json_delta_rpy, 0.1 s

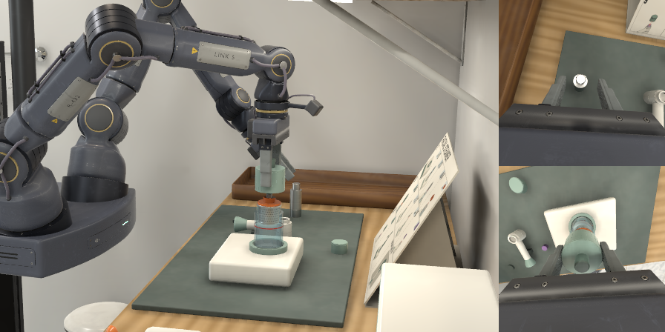R 548 -61 1007, 0 0 -100, -2 -100 0, 58. L 497 353 927, 64 10 -76, 16 -99 0, 53. Base. Camera 896 -1514 1343, -25 94 -21, 96 26 1

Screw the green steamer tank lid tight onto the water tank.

{"right": {"position": {"x": -0.1, "y": -0.1, "z": -4.2}, "grip": 0.51}}
